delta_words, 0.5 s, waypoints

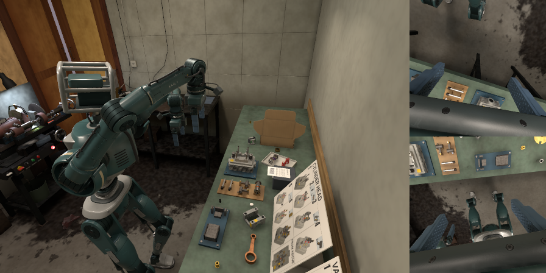R -44 405 805, 0 100 0, -17 0 -99, 110. L -166 612 1041, 0 100 -1, 17 1 99, 110. Base. Camera 882, -3 51 86, 100 6 0

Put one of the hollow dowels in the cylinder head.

R right 0 L right 0 tipaway 0 B549584484
